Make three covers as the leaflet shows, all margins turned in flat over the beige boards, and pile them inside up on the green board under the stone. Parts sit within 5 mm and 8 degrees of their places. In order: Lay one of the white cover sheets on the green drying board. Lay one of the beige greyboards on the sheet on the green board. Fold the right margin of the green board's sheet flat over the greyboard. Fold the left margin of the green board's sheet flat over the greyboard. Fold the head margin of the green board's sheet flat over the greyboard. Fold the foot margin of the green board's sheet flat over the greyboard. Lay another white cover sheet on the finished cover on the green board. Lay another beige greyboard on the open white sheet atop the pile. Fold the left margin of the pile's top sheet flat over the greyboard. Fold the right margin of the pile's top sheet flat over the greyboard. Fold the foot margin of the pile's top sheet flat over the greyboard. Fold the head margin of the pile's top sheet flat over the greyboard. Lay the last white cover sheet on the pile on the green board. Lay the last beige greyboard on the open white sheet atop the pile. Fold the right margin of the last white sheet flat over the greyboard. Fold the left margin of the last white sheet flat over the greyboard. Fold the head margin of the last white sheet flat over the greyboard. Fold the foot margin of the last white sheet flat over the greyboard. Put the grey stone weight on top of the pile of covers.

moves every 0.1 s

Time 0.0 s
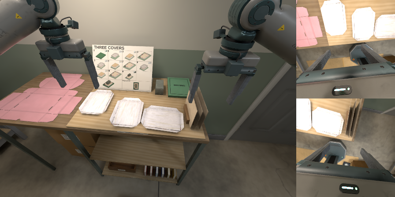C542 R553576332500600500600500494128e626546309 L428573351500600500600500494128e362543310

R501501498 L500501498
B503497502
B510488508
L502500500 B520476515
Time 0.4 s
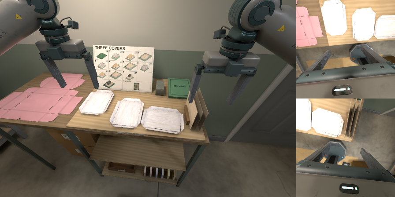C541 R553576332501600500600499494128e627546309 L428573351500600500600500494128e362543311

B529466521
R504503503 B535459525
B537456528
B535459527
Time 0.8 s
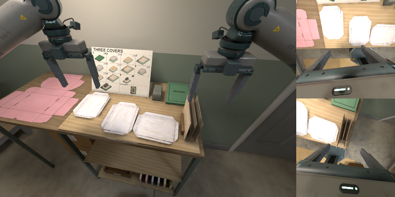C541 R553577335500600500600500494128e624546310 L428573354500600500600500494128e361543314

B531465524
B525472518
B515482511
hold
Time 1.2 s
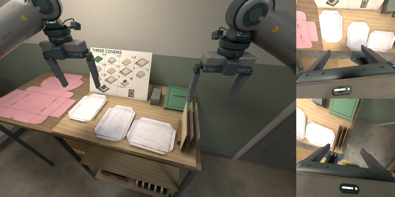C541 R553577334500600499600500494128e624546311 L428574353499600499600501494128e361543313

hold
hold
hold
hold
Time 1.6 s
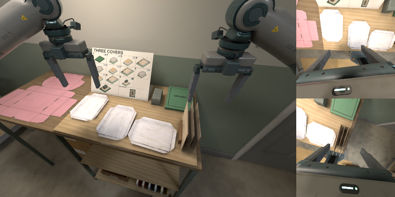C541 R553577335500600500600500494128e626547314 L428574354500600500600500494128e364543315

hold
hold
hold
hold
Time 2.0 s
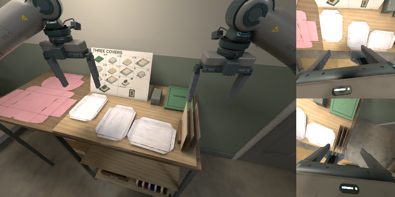C541 R553577335500600500600500494128e626547313 L428574354500600500600500494128e363543314

hold
hold
hold
R488500500500503500460e494489504 L490504505503502499460e490497489
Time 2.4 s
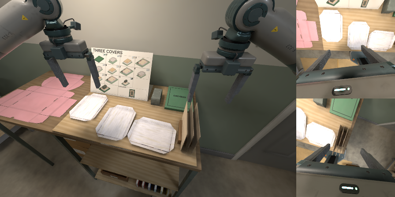C541 R553577335500600500600500494128e626547313 L428574354500600500600500494128e363543314

R474501502500507500460e487475507 L478510511506504499460e480494478
R459504504500510500460e479464510 L464516517509504498460e471492467
R452510505501511500460e474460511 L457520521509505498460e470498464
R459519504501510500460e477471509 L454523524509505498460e472507467
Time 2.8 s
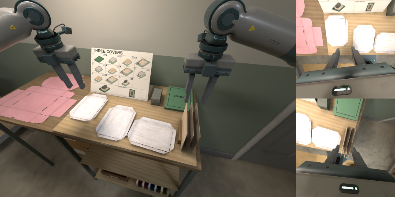C541 R539580337501600500598499482042e619536317 L416580361502600509599499488037e355541304

R472525503501508501461e484489508 L454525525509505498481e477515471
R487520502 L456527525509504499500e479519473
R496511500 L458529525509504499500e483519477
L461532525509504500500
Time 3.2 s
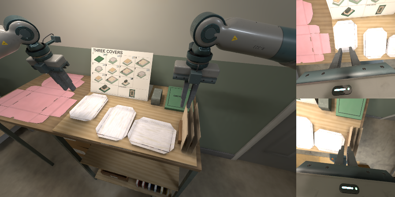C541 R534586337500600500597500477012e615533318 L400590370505598519598498483030e347547294

L463535525508504500500
R500499499 L468540524508504500500
L475543524507504499500
L484543521506503500500
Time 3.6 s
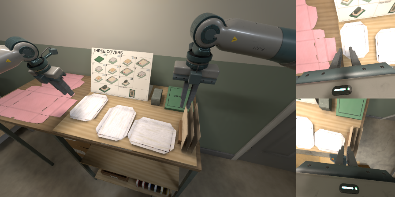C541 R534586338500600500597500477012e616533319 L389605379507596526597499477030e343553288

L492538517505502500500
L498525510
hold
hold
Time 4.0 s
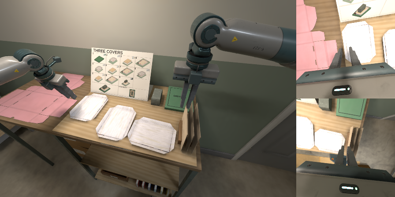C541 R534586337500600500597500477012e616533318 L387614383507595530597500476030e343557288

hold
L501499499
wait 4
R502499498 L502498498
L503497498
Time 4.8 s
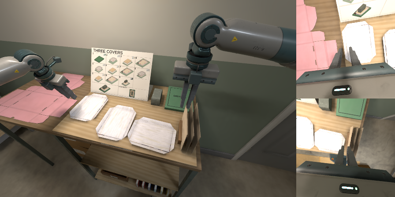C541 R534586337500600500597500477012e616533318 L387614383507595530597500476030e343557288

R502498498 L502497498
hold
hold
hold
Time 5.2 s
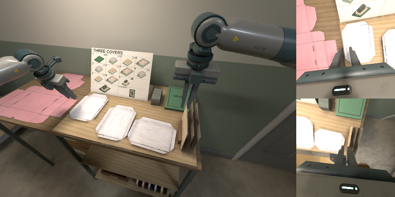C541 R534586337500600500597500477012e616533318 L387613383507595530597500476030e343557288

L502510503
L503521507
R501500499 L503530510
L503531511
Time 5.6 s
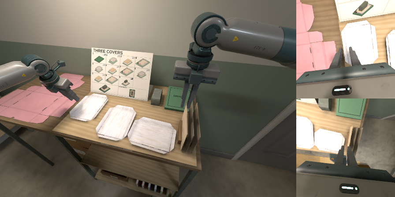C541 R534586337500600500597500477012e616533318 L388621385507595529597500476030e344559289

L503529509501500500500
L503525507
L503520506
L502517505
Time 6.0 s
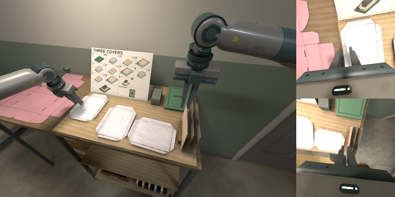C541 R534586337500600500597500477012e616533318 L389630388508595530597500476030e345563292

L501510503
hold
L501500499
hold
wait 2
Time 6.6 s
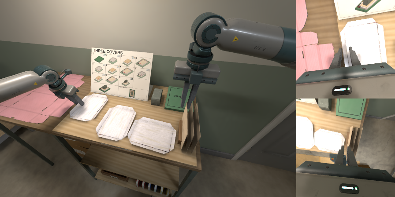C541 R534586337500600500597500477012e616533318 L389633389507595530597500476030e346564292

hold
L501498499500500500470
hold
hold
hold
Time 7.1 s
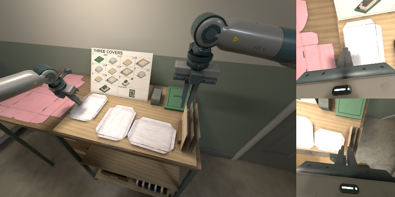C541 R534586337500600500597500477012e615533319 L389632389508595530597500476000e345564293

L500495499
L501480499
L503461498
L506444497
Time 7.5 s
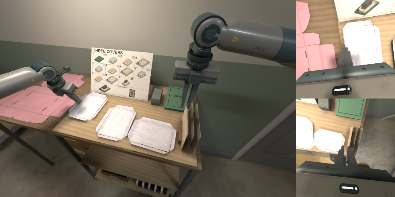C541 R534586337500600500597500477012e616533318 L389626389508595530597500476000e346562292

L510436496
L514434496
L517434496e508476512
L520436495
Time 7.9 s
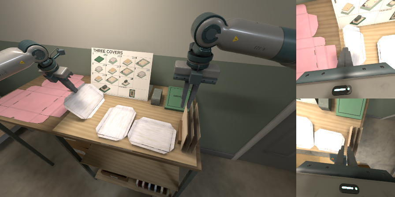C541 R534586337500600500597500477012e616533318 L393604388508595530597500476000e347555295

L523436494500500499500
L527437494499500498500
L531439494499500497500
L535442495499500496500
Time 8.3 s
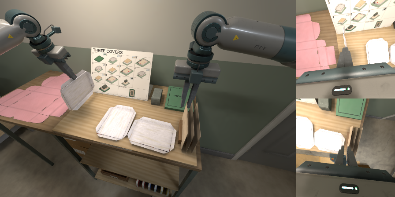C541 R534585337500600500597500477012e616533318 L402581386510595530597498476000e351546300

L540445497499500495500
L544447498499500495500
L547449499499500494500e527472525
L550452499499500494500
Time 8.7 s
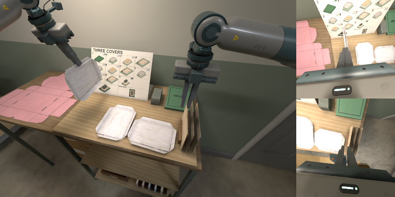C541 R534585337500600500597500477012e616533318 L416562386515595529597491477000e358537308

L553456500498500494500
L556460501498500495500
L559464502499500495500
L561467502499500495500
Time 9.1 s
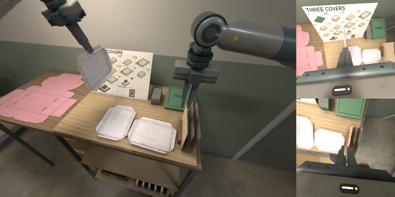C541 R534586337500600500597500477012e615533318 L435548387522594527596484477000e370528317

L563472502499500494500
L564477503499500494500
L566482504499500494500
L567487504499500495500e544487521
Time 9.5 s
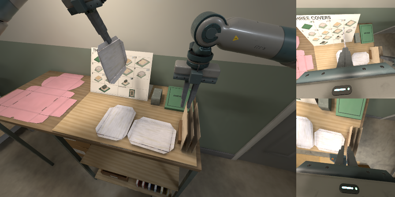C541 R534585337500600500597500477012e615533318 L458539388528593525595478477000e384523325

L568493504500500495500
L568497504500500495500
L567502505500500495500
L566507505499500495500
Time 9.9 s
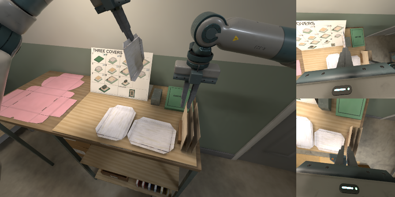C541 R534586337500600500597500477012e615533318 L482538390533591524593472478000e400520332

L565512506499500496500
L564516505500500496500
L563519505500500497500
L562523505500500497500
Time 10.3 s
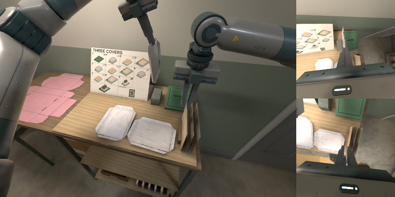C541 R534586337500600500597500477012e615533318 L505544393537590523592468478000e415521337

L560526505500500497500
L559529505500500497500
L557532505
L555535505500500498500
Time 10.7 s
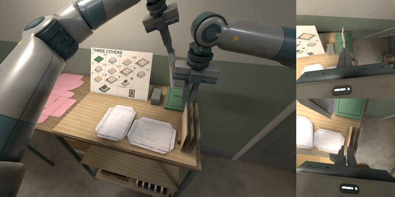C541 R534586337500600500597500477012e615533318 L526554395539589522591465478000e431526341

L553537505500500498500
L551539505
L550541505501500498500
L548543505
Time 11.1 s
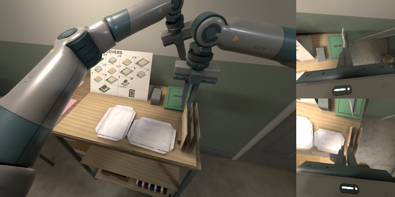C541 R534586337500600500597500477012e615533318 L545568398541589521591464479000e447533343

L543543504
L537540503501500499500
L526531502
L514516501
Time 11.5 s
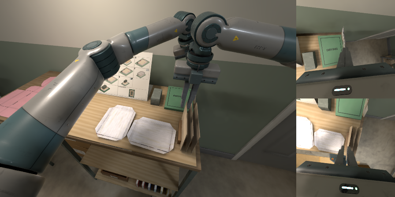C541 R534586337500600500597500477012e615533318 L559583399541589521590463478000e459541342

hold
hold
L498499499
hold
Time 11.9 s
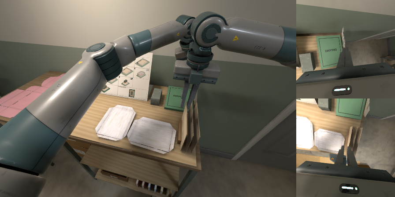C541 R534586337500600500597500477012e615533318 L561584399542588522590463478000e460542342

hold
hold
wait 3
L497499498
L496499498
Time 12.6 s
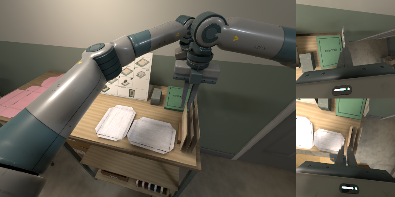C541 R534586337500600500597500477012e615533318 L560585399542588522590463478000e460542342

hold
hold
hold
hold
R506508497 L499512499
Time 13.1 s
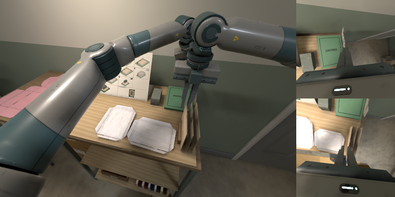C541 R534586337500600500597500477012e615533318 L560585399542588522590463478000e459542342

R511516495500501500500 L496524500
R513524495 L483528504501500504500
R510526497 L469523507502500509500
R505525498 L460519508503500514500
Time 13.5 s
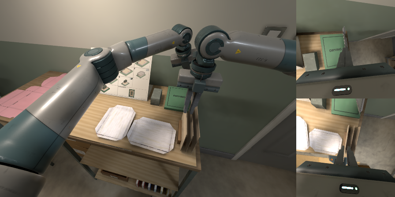C541 R538594336500600500597500476012e619538316 L553594401536590523592469478000e456546343

R501523498 L459521508504500516500
R499520498 L463525507504500517500
R499518498 L467529506504500518500
R499512499 L472533506504500516500
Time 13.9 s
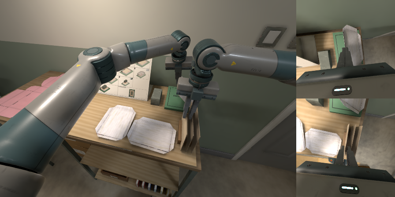C541 R539602336500600500597500476012e620543316 L541604404517595528597490477000e455545344

L475536505503500513500
L478539504502500508500
L481538502501500504500
L485533502
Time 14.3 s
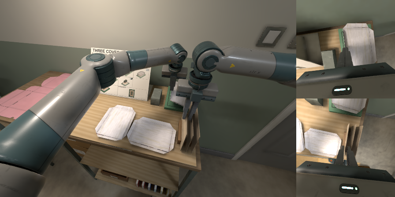C541 R538603336500600500597500476012e620544316 L534617406508595530597500476000e454550344

L489527501
L492520501
L495516499
L497509499
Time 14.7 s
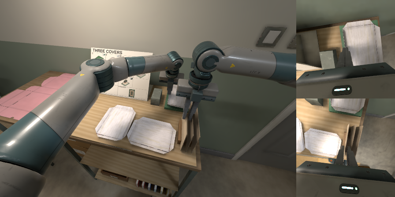C541 R539603336500600500597500476012e620544316 L531625406507595530597500476000e452555344

hold
hold
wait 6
R497499499
hold
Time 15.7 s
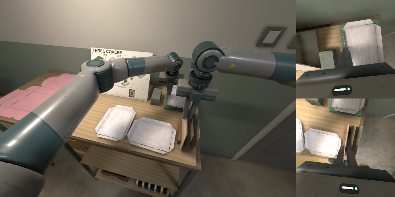C541 R538602336500600500597500476012e620544316 L531626406507595530597500476000e452556345

hold
hold
hold
L500498498
L502497497
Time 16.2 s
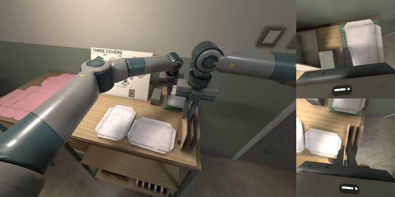C541 R538602336500600500597500476012e620544317 L531626406507595530597500476000e452556345

L502498498
L500500498
hold
hold
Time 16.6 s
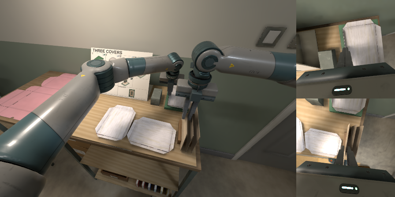C541 R538602336500600500597500476012e620544317 L532626406507595530597500476000e452556344

L499499499
hold
hold
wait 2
R499499499500500500488 L499499499500500500516
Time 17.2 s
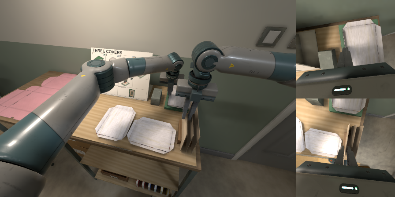C541 R538602336500600500597500476012e620544317 L532626406507595530597500476000e452556344

hold
hold
hold
L498492499
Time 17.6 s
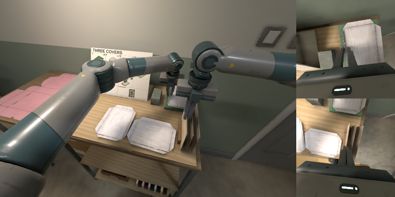C541 R538602336500600500597500476001e620544317 L532626406507595530597500476016e453556344

L498480499
R498491499 L498472500500495498500
R498476499e498484499 L498471501499487494500
R500464506501500503500 L497478503498479490500
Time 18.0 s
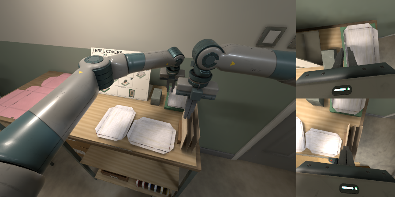C541 R538600336500600500597500476001e620542317 L532618406508595530598497482016e452552344

R502459517503500510500 L496486506497473487500
R506464533504500517500 L495495508496470486500
R512473548505500521500 L494500510496469486500
R516482558505500522500 L494503510495469486500
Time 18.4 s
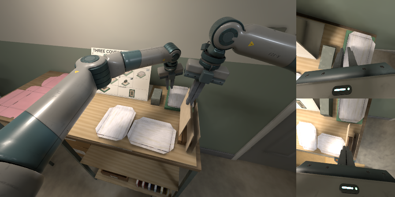C541 R540587346483598504596517477001e627541311 L531615409513595530597481517016e449553345

R518489563506500521500e520524485 L493504511495469486500
R517493565506500521500e514523489 L493505511495469486500
R518497565506500521500 L492506510494469486500
R518501564506501521500 L492507510494469486500
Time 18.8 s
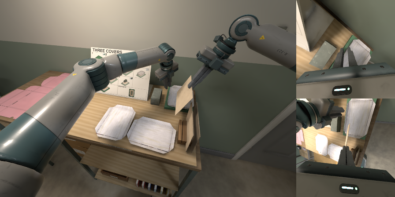C541 R546583369458590509588543479001e633548306 L528617413518594529579469553016e446556345

R518505564507501521500 L493506511494469486500
R517513561507501521500 L494507510493470486500
R515523557507501520500 L494507509493470486500
R512533547506501518500 L494506508492470486500
